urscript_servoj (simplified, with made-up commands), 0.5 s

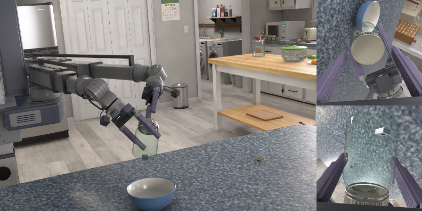R joints 78 81 81 34 -64 -120, 299 -803 1052, 58 -33 -75, -35 72 -60, 77. L joints -62 209 222 56 -64 -140, 329 -742 1109, -46 -73 -51, 10 -60 79, 80. Torso joints 741. Camera -114 -1927 1451, 36 90 -23, 92 -39 -7
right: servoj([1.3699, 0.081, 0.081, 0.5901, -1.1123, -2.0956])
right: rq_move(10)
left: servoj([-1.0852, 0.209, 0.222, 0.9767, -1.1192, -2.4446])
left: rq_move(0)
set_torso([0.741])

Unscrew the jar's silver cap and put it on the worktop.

right: servoj([1.3695, 0.081, 0.081, 0.5889, -1.1118, -2.0956])
right: rq_move(42)
left: servoj([-1.1159, 0.216, 0.230, 0.8960, -1.1176, -2.4436])
